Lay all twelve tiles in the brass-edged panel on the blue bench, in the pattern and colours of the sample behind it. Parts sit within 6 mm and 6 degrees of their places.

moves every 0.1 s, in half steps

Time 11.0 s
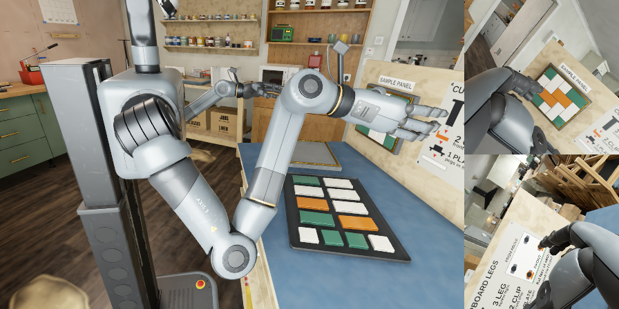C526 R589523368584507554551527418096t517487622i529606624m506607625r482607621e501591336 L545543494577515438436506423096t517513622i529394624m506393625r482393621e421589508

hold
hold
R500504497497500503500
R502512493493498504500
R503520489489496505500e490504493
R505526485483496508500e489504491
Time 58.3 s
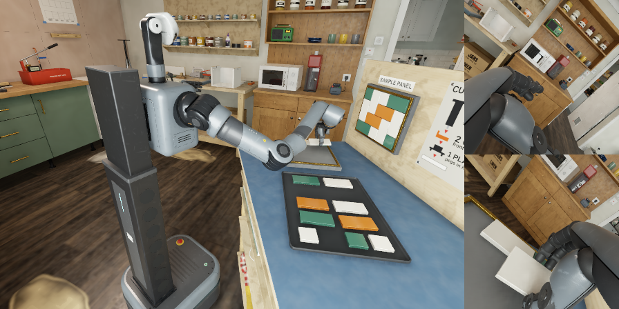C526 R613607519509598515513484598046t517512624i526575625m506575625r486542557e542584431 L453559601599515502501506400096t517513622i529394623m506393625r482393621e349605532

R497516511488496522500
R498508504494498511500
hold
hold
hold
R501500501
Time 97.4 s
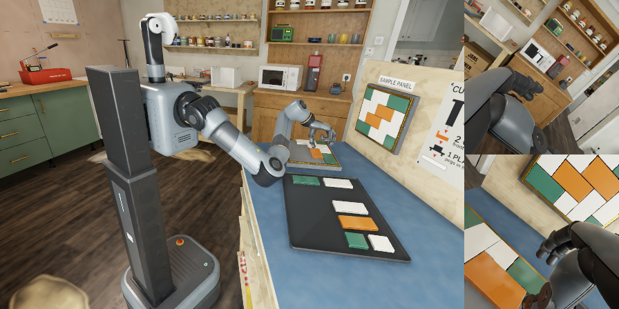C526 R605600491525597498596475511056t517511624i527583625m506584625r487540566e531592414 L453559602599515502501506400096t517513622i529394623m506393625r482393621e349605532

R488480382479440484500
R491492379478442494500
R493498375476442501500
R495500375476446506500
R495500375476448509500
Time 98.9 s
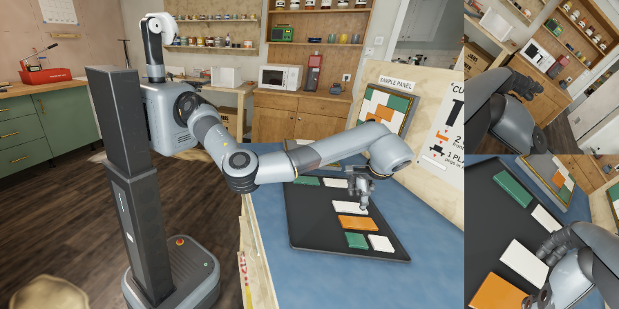C526 R600605392509599494514505599057t517510624i527583625m506584625r487540566e510568377 L453559601599515502501506400096t517513622i529394623m506393625r482393621e349605532

R501534458509494516500
R501524480507498510500
R499512493503500506500
R497504497500500503500
hold
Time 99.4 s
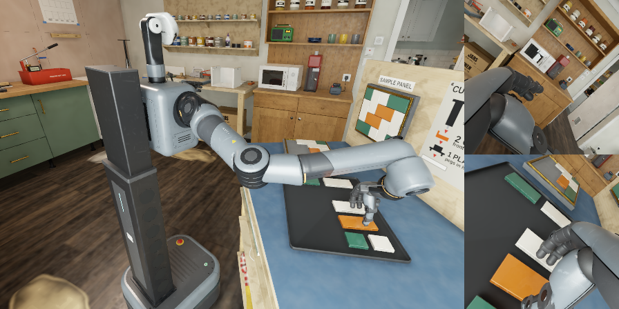C526 R599610386500600500511500599057t517510624i527583625m506584625r487540566e515567380 L453559601599515502501506400096t517513622i529394623m506393625r482393621e349605532

hold
R501508501
R503518503
R504526502
R503528500e501500501
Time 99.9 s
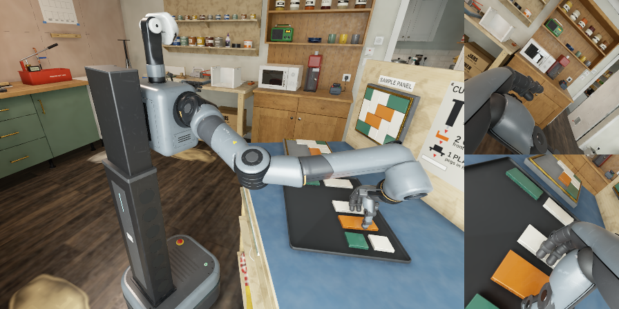C526 R600614387500600500511500599057t517510624i527583625m506584625r487540566e516568381 L453559601599515502501506400096t517513622i529394623m506393625r482393621e349605532

R500524500e500502500
R499518499t500503500i500497500m500497500
R500514500t500505500i500495500m500495500
R500510500m500495500
R500506500t500504500i500495500m500495500
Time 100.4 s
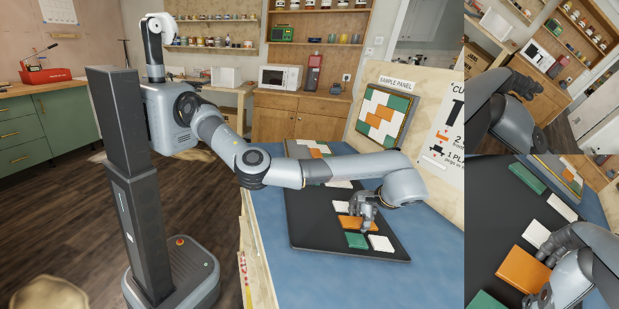C526 R600618386500600499511501599050t517512624i526579625m506580625r487540566e516569381 L453559601599515502501506400096t517513622i529394623m506393625r482393621e349605532

Rt500504500i500495500m500494500
Ri500495500m500494500
Rt500502500i500499500m500499500
Rt500507500i500498500m500498499r500500499
Rt501512499i500496499m500496498r500500497
Rt501513498i500495499m500495498
Rt501514498i500494499m500494499r500500497
